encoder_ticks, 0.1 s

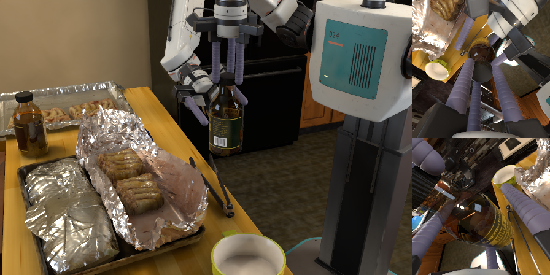R joints 139 30 22 112 76 -46 -135, 600 -12 195, 20 94 -29, 98 -16 15, 100. L joints 148 3 44 80 128 92 143, 587 -21 291, 0 0 -100, -80 -60 0, 42. Torso joints 778. Camera 1245 662 614, -59 -67 -45, -76 65 1
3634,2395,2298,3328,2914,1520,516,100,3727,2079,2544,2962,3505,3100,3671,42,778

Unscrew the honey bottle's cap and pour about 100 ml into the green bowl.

3634,2395,2297,3327,2914,1517,521,90,3727,2079,2544,2962,3504,3101,3669,2,778
